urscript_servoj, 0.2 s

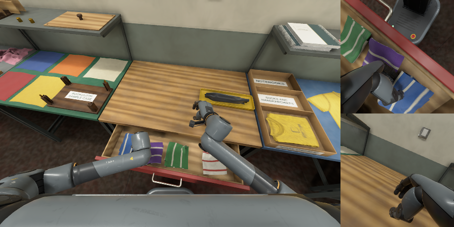R joints -4 38 -39 123 -18 -53 74, 510 -131 861, 34 22 -91, 94 -16 31, 34, tips 16 21 123, 26 72 124, 6 72 124, -13 40 66. L joints 15 45 -69 112 13 -80 -37, 383 196 694, 37 69 -62, 11 63 77, 18, tips 17 -30 124, 25 -64 125, 6 -64 125, -13 -41 67. Torso joints 662. Base. Head 0 55. Camera 122 0 1406, 57 0 -82, 0 -100 0
servoj([-0.0649, 0.6620, -0.6825, 2.1392, -0.3222, -0.9321, 1.2981]) # right
rq_move(163) # right
set_thumb([0.016, 0.021, 0.123]) # right
set_index([0.026, 0.072, 0.124]) # right
set_middle([0.006, 0.072, 0.124]) # right
set_ring([-0.013, 0.040, 0.066]) # right
servoj([0.2648, 0.7867, -1.2078, 1.9633, 0.2342, -1.4027, -0.6373]) # left
rq_move(207) # left
set_thumb([0.017, -0.030, 0.124]) # left
set_index([0.025, -0.064, 0.125]) # left
set_middle([0.006, -0.064, 0.125]) # left
set_ring([-0.013, -0.041, 0.067]) # left
set_torso([0.662])
set_base([0.000, 0.000, 0.0000])
set_head([-0.0009, 0.9592])

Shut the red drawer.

set_thumb([0.016, 0.022, 0.123]) # right
set_ring([-0.013, 0.041, 0.066]) # right
servoj([0.2651, 0.7829, -1.2095, 1.9666, 0.2321, -1.4090, -0.6347]) # left
rq_move(195) # left
set_thumb([0.017, -0.028, 0.124]) # left
set_index([0.025, -0.066, 0.125]) # left
set_middle([0.006, -0.066, 0.125]) # left
set_base([0.000, 0.000, -0.0001])
